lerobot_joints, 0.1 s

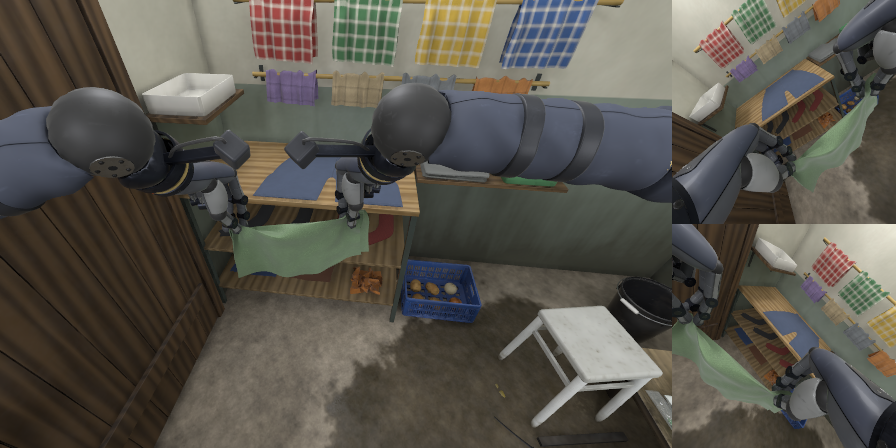R joints 107 30 -88 113 71 -78 72, 514 -22 422, 3 4 -100, 97 25 4, 0, tips 14 37 125, 24 49 125, 7 51 126, -10 43 56, -22 42 51. L joints 98 54 -76 125 73 -85 66, 487 159 424, 1 -7 -100, -99 10 -1, 0, tips 21 -46 122, 28 -58 126, 5 -47 122, -10 -43 56, -22 -42 51. Torso joints 800. Base. Head 0 40. Camera 137 -1 721, 77 0 -64, 0 -100 0
{"right_j1.pos": 107.0, "right_j2.pos": 30.3, "right_j3.pos": -88.4, "right_j4.pos": 112.6, "right_j5.pos": 71.0, "right_j6.pos": -78.1, "right_j7.pos": 72.0, "right_grip.pos": 0, "right_thumb_x.pos": 13.5, "right_thumb_y.pos": 36.6, "right_thumb_z.pos": 125.0, "right_index_x.pos": 24.0, "right_index_y.pos": 49.1, "right_index_z.pos": 125.3, "right_middle_x.pos": 7.0, "right_middle_y.pos": 50.6, "right_middle_z.pos": 125.7, "right_ring_x.pos": -9.9, "right_ring_y.pos": 42.5, "right_ring_z.pos": 55.8, "right_little_x.pos": -21.7, "right_little_y.pos": 41.8, "right_little_z.pos": 50.6, "left_j1.pos": 98.3, "left_j2.pos": 53.8, "left_j3.pos": -76.0, "left_j4.pos": 124.5, "left_j5.pos": 73.0, "left_j6.pos": -85.2, "left_j7.pos": 66.1, "left_grip.pos": 0, "left_thumb_x.pos": 21.3, "left_thumb_y.pos": -46.0, "left_thumb_z.pos": 122.5, "left_index_x.pos": 27.5, "left_index_y.pos": -57.8, "left_index_z.pos": 126.3, "left_middle_x.pos": 5.3, "left_middle_y.pos": -46.5, "left_middle_z.pos": 121.5, "left_ring_x.pos": -9.9, "left_ring_y.pos": -43.0, "left_ring_z.pos": 55.8, "left_little_x.pos": -21.8, "left_little_y.pos": -41.7, "left_little_z.pos": 50.9, "t1.pos": 799.9, "forward.pos": 0.0, "left.pos": 0.0, "turn_left.pos": 0.0, "pan.pos": 0.0, "tilt.pos": 39.9}

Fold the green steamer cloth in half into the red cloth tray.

{"right_j1.pos": 106.9, "right_j2.pos": 30.3, "right_j3.pos": -88.5, "right_j4.pos": 112.4, "right_j5.pos": 70.9, "right_j6.pos": -78.1, "right_j7.pos": 71.9, "right_grip.pos": 0, "right_thumb_x.pos": 20.0, "right_thumb_y.pos": 73.5, "right_thumb_z.pos": 106.2, "right_index_x.pos": 17.3, "right_index_y.pos": 31.4, "right_index_z.pos": 116.6, "right_middle_x.pos": 4.0, "right_middle_y.pos": 33.4, "right_middle_z.pos": 115.1, "right_ring_x.pos": -10.1, "right_ring_y.pos": 42.1, "right_ring_z.pos": 56.2, "right_little_x.pos": -21.3, "right_little_y.pos": 41.5, "right_little_z.pos": 50.8, "left_j1.pos": 98.2, "left_j2.pos": 53.9, "left_j3.pos": -76.0, "left_j4.pos": 124.5, "left_j5.pos": 72.9, "left_j6.pos": -85.1, "left_j7.pos": 65.9, "left_grip.pos": 0, "left_thumb_x.pos": 19.7, "left_thumb_y.pos": -72.8, "left_thumb_z.pos": 107.4, "left_index_x.pos": 20.1, "left_index_y.pos": -37.9, "left_index_z.pos": 118.0, "left_middle_x.pos": 4.6, "left_middle_y.pos": -40.4, "left_middle_z.pos": 117.1, "left_ring_x.pos": -10.0, "left_ring_y.pos": -43.3, "left_ring_z.pos": 55.6, "left_little_x.pos": -21.4, "left_little_y.pos": -41.7, "left_little_z.pos": 50.8, "t1.pos": 799.9, "forward.pos": -0.3, "left.pos": 0.0, "turn_left.pos": 4.4, "pan.pos": 0.1, "tilt.pos": 39.9}
